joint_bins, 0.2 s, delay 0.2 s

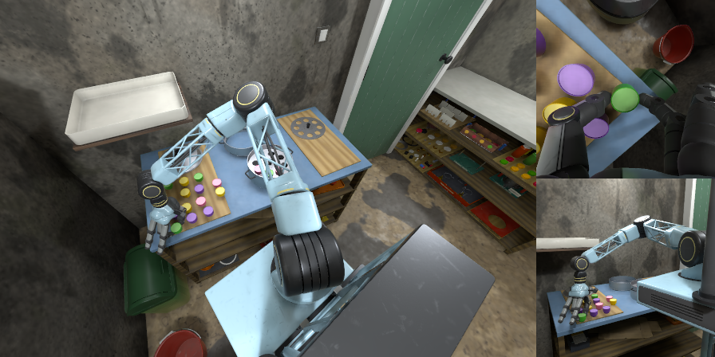R joints 27 77 67 114 -78 61 -37, 566 247 43, -12 8 -99, -45 88 13, 43, tips 0 -36 176, 30 117 163, 0 30 178, -30 122 159. Torso joints 552. Camera -1 158 925, 48 -37 -80, -61 -79 0

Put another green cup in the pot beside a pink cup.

130 123 135 130 135 132 126 46 128 129 127 128 125 129 128 128 128 128 125 130 129
